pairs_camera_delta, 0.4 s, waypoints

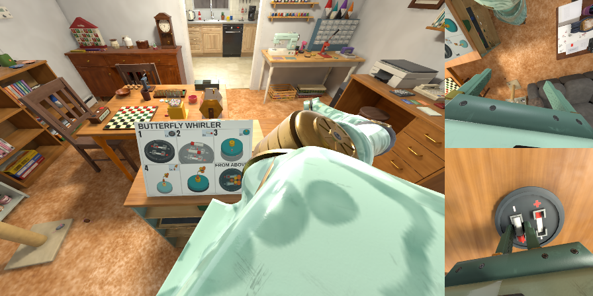R 386 -22 775, 2 70 71, -27 -68 68, 24. L -312 124 -113, -12 65 75, -45 64 -62, 110. Base. Head -63 46. Camera 574, 0 -70 -72

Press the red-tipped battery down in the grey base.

R: position x=+0 y=-3 z=-3 grip=-24 | L: position x=+0 y=+0 z=+0 | base forward=+0 left=+0 turn_left=+0.0
